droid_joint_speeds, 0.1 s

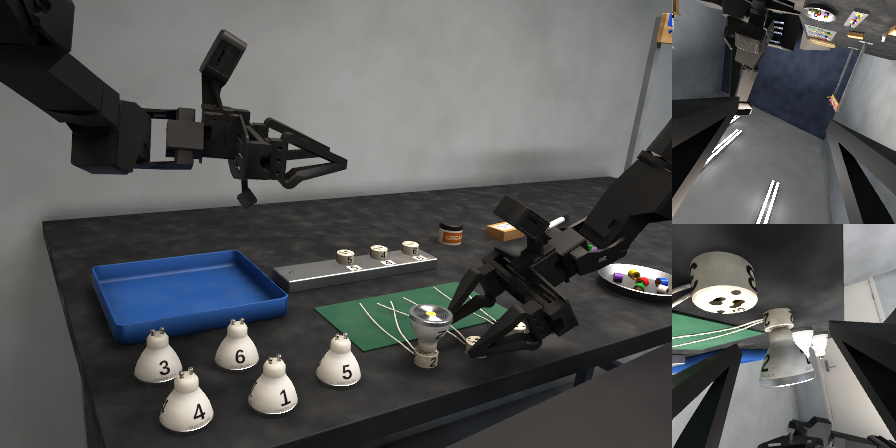R joints 44 16 140 -36 -35 14, 311 -133 40, 31 76 -57, -94 34 -5, 66. L joints 33 38 73 -88 -75 68, 422 -3 237, -32 -95 -6, 95 -32 1, 66. Camera -93 355 347, 77 -56 -29, -57 -82 6

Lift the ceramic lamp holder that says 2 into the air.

[0.00, 0.12, -0.09, 0.01, -0.06, 0.00, 0.00, 0.00, 0.00, 0.00, 0.00, 0.00, 0.00, 0.00]
